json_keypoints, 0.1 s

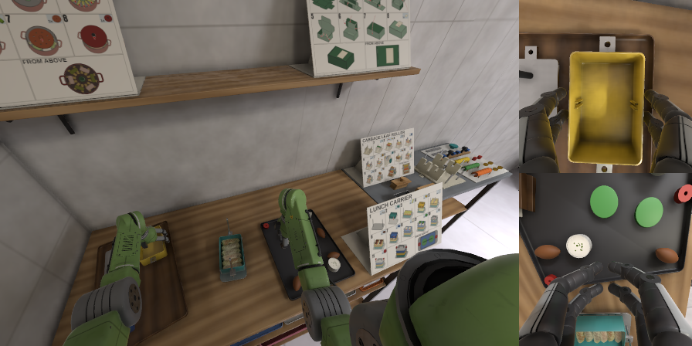R 491 -274 950, 0 0 -100, -99 14 0, 7, tips 18 -11 147, 18 11 147, -18 11 147, -18 -12 146. L 705 284 889, 30 9 -95, 18 -98 -3, 113, tips 18 65 147, 18 -65 147, -18 -64 147, -18 65 147. Base. Camera 115 -27 1691, 72 -25 -65, -32 -95 0
{"right": {"points": [490.8, -273.6, 1070.2, 504.2, -275.5, 950.3, 477.7, -271.8, 950.2], "thumb": [18.5, -11.3, 147.0], "index": [18.4, 11.4, 146.8], "middle": [-18.4, 11.1, 146.7], "ring": [-18.4, -11.7, 146.3]}, "left": {"points": [669.2, 273.9, 1003.3, 717.1, 218.8, 887.1, 693.7, 350.0, 891.7], "thumb": [18.4, 64.6, 147.2], "index": [18.4, -64.8, 147.0], "middle": [-18.4, -64.5, 147.0], "ring": [-18.4, 65.1, 146.6]}, "base": [0.0, 0.0, 0.000]}

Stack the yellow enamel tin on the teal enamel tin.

{"right": {"points": [490.9, -273.4, 1070.3, 504.1, -275.4, 950.3, 477.9, -271.8, 950.2], "thumb": [18.4, -10.7, 146.5], "index": [18.4, 11.5, 146.9], "middle": [-18.4, 11.8, 146.2], "ring": [-18.4, -11.8, 146.3]}, "left": {"points": [668.9, 274.0, 1003.2, 716.6, 220.3, 887.0, 693.6, 348.7, 891.5], "thumb": [18.4, 61.6, 147.2], "index": [18.4, -62.8, 147.0], "middle": [-18.4, -62.5, 147.0], "ring": [-18.4, 62.1, 146.6]}, "base": [-0.1, -0.1, 0.000]}
